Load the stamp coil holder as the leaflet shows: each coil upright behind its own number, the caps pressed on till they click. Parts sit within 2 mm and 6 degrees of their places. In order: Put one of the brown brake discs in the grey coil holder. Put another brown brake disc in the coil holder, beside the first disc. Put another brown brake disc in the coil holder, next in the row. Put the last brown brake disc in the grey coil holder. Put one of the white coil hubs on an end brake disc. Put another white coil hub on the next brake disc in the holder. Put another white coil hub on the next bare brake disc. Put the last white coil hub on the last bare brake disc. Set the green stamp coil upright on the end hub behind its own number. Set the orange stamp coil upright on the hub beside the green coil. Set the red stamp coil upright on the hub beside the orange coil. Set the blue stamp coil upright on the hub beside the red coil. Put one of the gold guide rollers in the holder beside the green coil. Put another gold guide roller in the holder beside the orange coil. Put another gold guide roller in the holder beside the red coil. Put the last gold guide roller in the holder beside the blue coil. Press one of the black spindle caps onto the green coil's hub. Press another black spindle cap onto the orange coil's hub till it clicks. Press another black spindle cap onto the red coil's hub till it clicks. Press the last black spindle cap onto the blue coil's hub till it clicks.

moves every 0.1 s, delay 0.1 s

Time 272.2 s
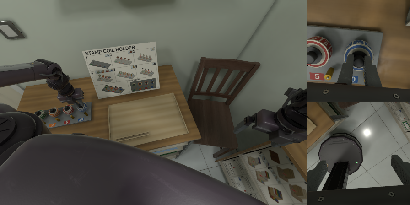C558 R586613285500600500593500462110e618514225 L390670351500600501597500523016e382555292 E522558

L501506499
L501503499
L501501499
L501499499
L501497499
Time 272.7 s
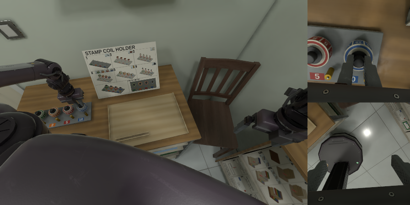C558 R586613285500600500593500462110e619514225 L390670350500600500597500523016e382554292 E522558

hold
hold
L501497499
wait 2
L501498499
L501499499500500500513
hold
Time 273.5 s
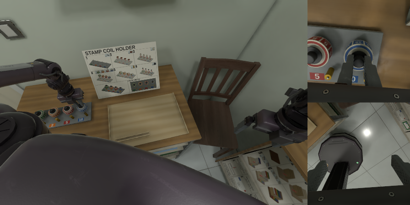C558 R586613284500600500593500462110e619514224 L391670350500600500597500523016e383554291 E522558

hold
hold
hold
hold
hold
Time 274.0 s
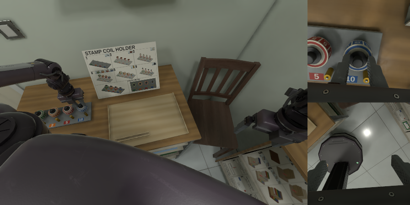C558 R586613284500600500593500462110e619514224 L390670350500600500597500523029e382554291 E522558

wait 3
L500499498
hold
hold
L500499499
hold
L500497499
L501487499
L502476498
L508468495
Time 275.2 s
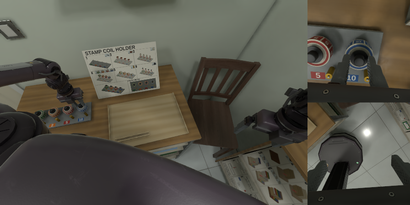C558 R586613284500600500593500462110e619514224 L390668350500600500597500523029e382554290 E522558

L516465492500500500540
L528469488500500500540
L539476485500500500540e497500492
L545485483500501500540e499502498
L547491482500500500540e502502503
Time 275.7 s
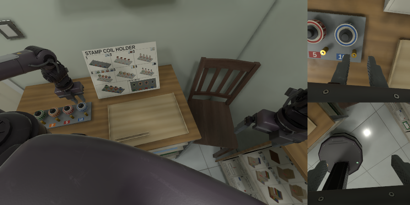C558 R586613284500600500593500462110e619514224 L402652345500600500597500523029e379551282 E522558

L549495481499500500540e504501509
L549498480500500500540
L548499480500500500540
L548499480
L544499482
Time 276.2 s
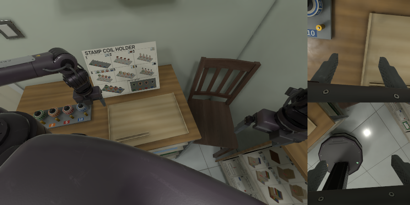C558 R586613285500600500593500462110e619513224 L428649336500600501597500523071e380552287 E522558

L537500485
L527500489
L518499492e508500515
L509499495e505498509
hold
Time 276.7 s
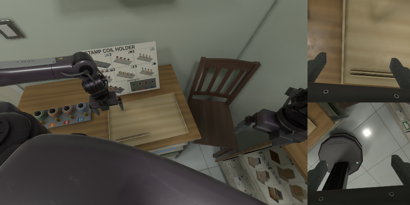C558 R586613284500600500593500462110e618513224 L445650329500600500597500523109e385554297 E522558

hold
hold
hold
hold
L500500500
hold
